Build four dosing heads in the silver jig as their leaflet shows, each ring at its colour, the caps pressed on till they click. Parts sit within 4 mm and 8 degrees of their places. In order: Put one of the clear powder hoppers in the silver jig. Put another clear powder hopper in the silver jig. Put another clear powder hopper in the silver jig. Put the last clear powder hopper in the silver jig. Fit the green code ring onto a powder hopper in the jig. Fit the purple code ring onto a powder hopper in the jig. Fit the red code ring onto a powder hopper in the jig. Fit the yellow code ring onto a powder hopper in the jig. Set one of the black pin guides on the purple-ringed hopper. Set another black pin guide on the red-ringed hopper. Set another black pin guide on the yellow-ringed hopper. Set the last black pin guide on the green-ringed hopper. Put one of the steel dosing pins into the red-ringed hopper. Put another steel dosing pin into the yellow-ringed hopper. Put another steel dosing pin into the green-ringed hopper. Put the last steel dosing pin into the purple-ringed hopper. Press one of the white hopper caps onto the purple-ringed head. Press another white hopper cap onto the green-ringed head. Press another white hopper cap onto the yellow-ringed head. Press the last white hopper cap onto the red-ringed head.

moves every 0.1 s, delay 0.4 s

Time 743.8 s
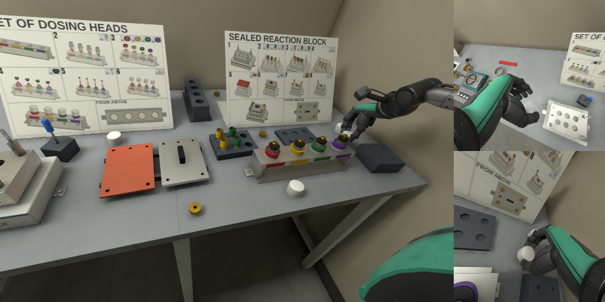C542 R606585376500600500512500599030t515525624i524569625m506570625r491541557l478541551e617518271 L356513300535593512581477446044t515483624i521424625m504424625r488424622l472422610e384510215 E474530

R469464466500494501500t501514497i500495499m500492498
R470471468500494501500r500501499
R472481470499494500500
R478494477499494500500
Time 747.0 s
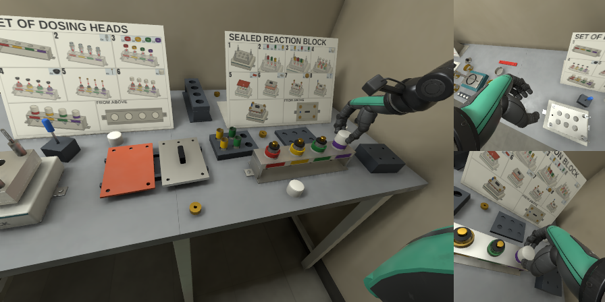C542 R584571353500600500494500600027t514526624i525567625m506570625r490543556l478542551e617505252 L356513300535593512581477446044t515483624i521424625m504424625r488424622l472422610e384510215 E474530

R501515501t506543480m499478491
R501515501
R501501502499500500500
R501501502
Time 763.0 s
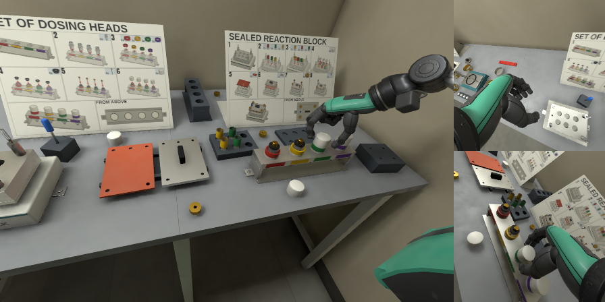C542 R568572349500600500420500560046t516516624i524577625m507577626r490540566l479540558e620517260 L356513300535593512581477446044t515483624i521424625m504424625r488424622l472422610e384510215 E474530

R495489492500490500500i500501500
R491492487500485500500
R488493483500482500500
R485494479500480500500
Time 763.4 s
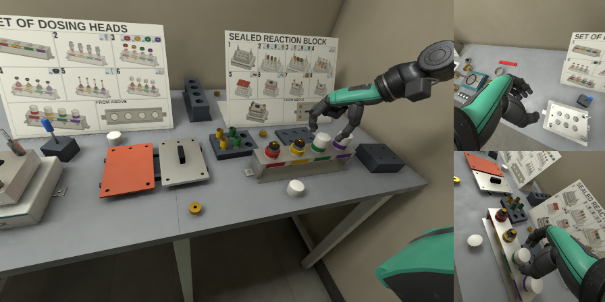C542 R568566349500600500419500559048t515516624i524578625m507578626r490540566l478539559e620517259 L356513300535593512581477446044t515483624i521424625m504424625r488424622l472422610e384510215 E474530

R484495477500480500500
R483497476499480500500
R483499476499480500500
R483503476499480500500
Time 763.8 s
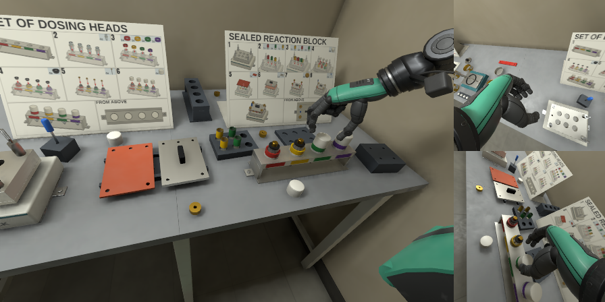C542 R564563343500600500409500541049t515515624i524579625m507579626r490540566l478539559e620518260 L356513300535593512581477446044t515483624i521424625m504424625r488424622l472422610e384510215 E474530

R484508477500480500500
R486515480500480500500
R489520484500480500500
R491525488499480500500
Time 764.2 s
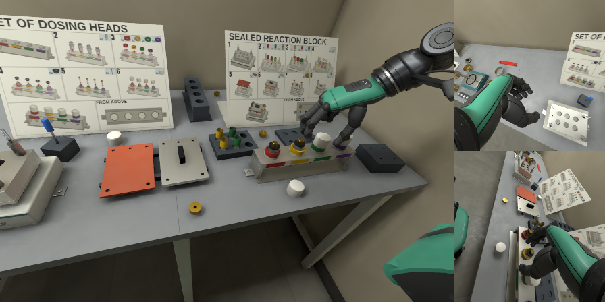C542 R557562333500600500401500514049t515515624i524579625m507579626r490540566l478539559e621520260 L356513300535593512581477446044t515483624i521424625m504424625r488424622l472422610e384510215 E474530

R493526491499480500500
R496526494500480500500
R498524495500480500500
R498521497500480500500
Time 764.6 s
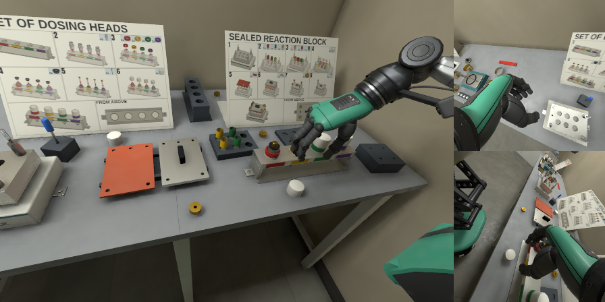C542 R552569326500600500401500486049t515515624i524579625m507579626r490540566l478539559e620521263 L356513300535593512581477446044t515483624i521424625m504424625r488424622l472422610e384510215 E474530

R499517498500480500500
R500514500500480500500
R500511500499482500500
R499508500500485500500
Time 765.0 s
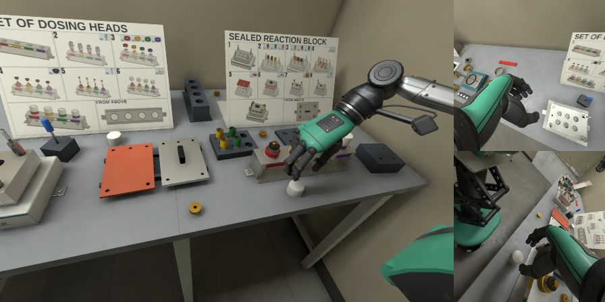C542 R550579323500600500409500459049t515515624i524579625m507579626r490540566l478539559e619525269 L356513300534593512581477446044t515483624i521424625m504424625r488424622l472422610e384510215 E474530

R500505500500490500500
R500502499500495500500
hold
hold
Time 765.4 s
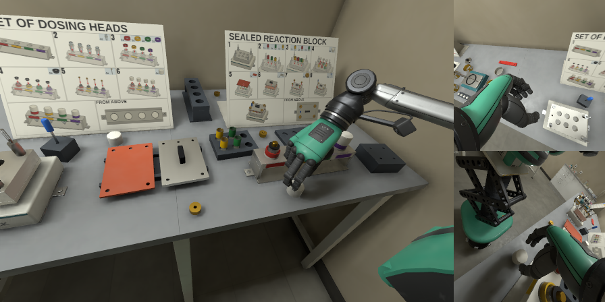C542 R550584323500600499423499436049t515515624i524579625m507579626r490540566l478539559e616530276 L356513300534593512581477446044t515483624i521424625m504424625r488424622l472422610e384510215 E474530

R500500500
hold
R501501501
R502503501
R502507501
R502511500
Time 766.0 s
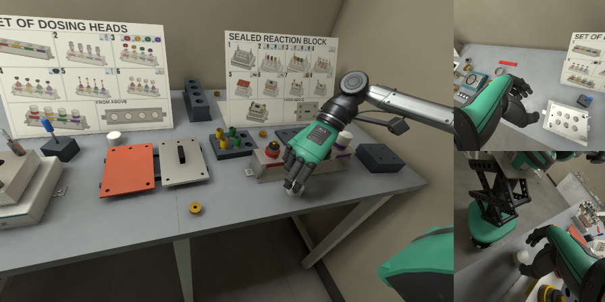C542 R550585323500600499428499431049t515515624i524579625m507579626r490540566l478539559e615531278 L356513300535593512581477446044t515483624i521424625m504424625r488424622l472422610e384510215 E474530

R501512500
R501511500
R500507500
hold
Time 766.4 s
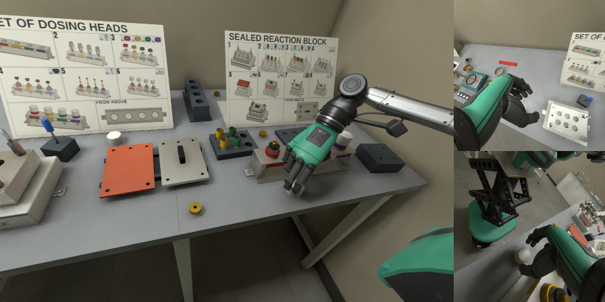C542 R550587323500600499428499431049t515515624i524579625m507579626r490540566l478539559e615531278 L356513300535593512581477446044t515483624i521424625m504424625r488424622l472422610e384510215 E474530

hold
Rt500502500i500498500m500498500
Rt500508500i500493500m500492500
Rt500512500i500488500m500487500
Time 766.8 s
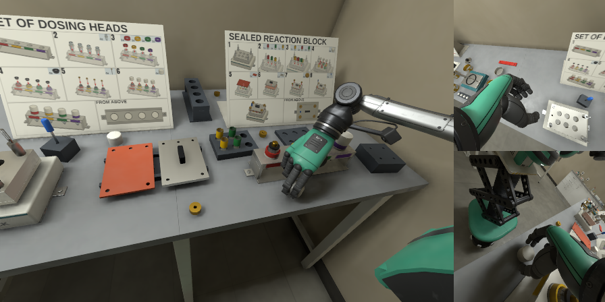C542 R551591323500600499428499431049t515515624i524579625m507579626r490540566l478539559e615532279 L356513300535593512581477446044t515483624i521424625m504424625r488424622l472422610e384510215 E474530

Rt500512500i500488500m500487500
Rt500511500i500488500m500488500
Rt501504498i500500499m499498498
Rt501511497i499499499m499497497r500500497l501501498
Rt502517495i499497498m499495496
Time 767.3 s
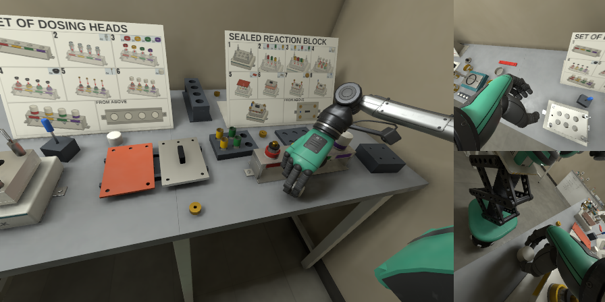C542 R551591323500600499428499431032t515523625i524570626m507570626r490540566l478539559e615532279 L356513300535593512581477446044t515483624i521424625m504424625r488424622l472422610e384510215 E474530

Rt501514496i499495498r500500497l501500497
Rt501515497i499492498m500491497r500500497l501500498
Rt501514497l500500498
Rr500500497l500500498
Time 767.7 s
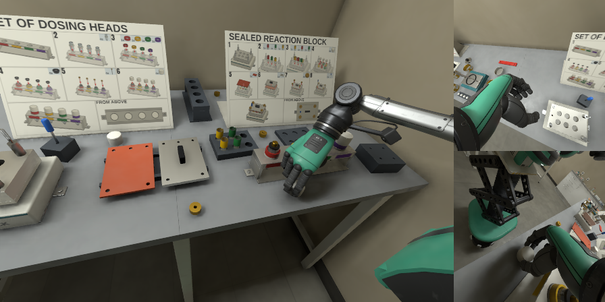C542 R551591323500600499428499431031t515523624i524569626m506569626r490540564l479539558e615532279 L356513300535593512581477446044t515483624i521424625m504424625r488424622l472422610e384510215 E474530

hold
Rt500515497m500492498r500501497l500501498
R500498500
R500493500r500501498l500501498
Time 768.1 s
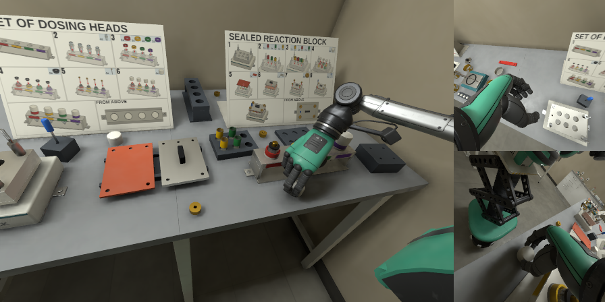C542 R551591323500600499428499431030t515524624i524569625m506569625r490540561l479540555e615532279 L356513300535593512581477446044t515483624i521424625m504424625r488424622l472422610e384510215 E474530

R500486500
R500479500r500501498l500501498
R500477500500502499500
R500481500500505499500
R500485500500509500500r500502499
